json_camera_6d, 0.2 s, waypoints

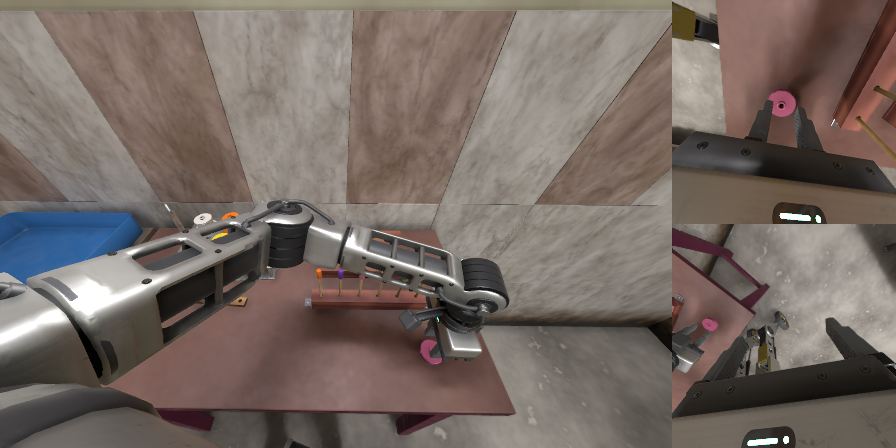R 449 194 216, 0 73 68, 81 40 -43, 110. L 198 240 454, 0 74 68, 5 -67 74, 31. Base. Camera 1342, 0 -73 -68
{"right": {"position": [0.449, 0.194, 0.216], "rotation": [0.591, -0.550, 0.590, 0.806, 0.404, -0.432], "gripper": 0.110}, "left": {"position": [0.198, 0.240, 0.454], "rotation": [-0.999, -0.035, 0.033, 0.047, -0.675, 0.737], "gripper": 0.031}, "base": [0.000, 0.000, 0.000]}

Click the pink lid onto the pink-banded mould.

{"right": {"position": [0.448, 0.194, 0.216], "rotation": [0.592, -0.550, 0.590, 0.806, 0.404, -0.432], "gripper": 0.110}, "left": {"position": [0.207, 0.242, 0.455], "rotation": [-0.999, -0.031, 0.038, 0.048, -0.677, 0.735], "gripper": 0.031}, "base": [0.000, 0.000, 0.000]}
